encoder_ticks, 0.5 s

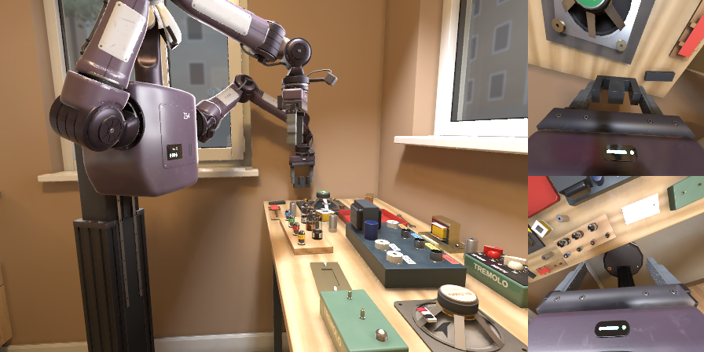R joints 159 -7 -134 91 -26 67 -159, 440 59 316, 0 0 -100, 0 -100 0, 110. L joints -21 126 -21 82 -50 33 -145, 377 647 109, -3 9 -100, -88 -48 -2, 76. Torso joints 684. Base. Camera 554 -689 338, -26 95 -15, 97 26 -2
3860,1969,519,3086,1748,2810,235,110,1805,3485,1809,2986,1481,2429,401,76,684,0,0,2048

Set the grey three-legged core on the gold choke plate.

3860,1969,519,3086,1748,2810,235,110,1965,3596,1852,3052,1296,2531,633,66,684,0,0,2048
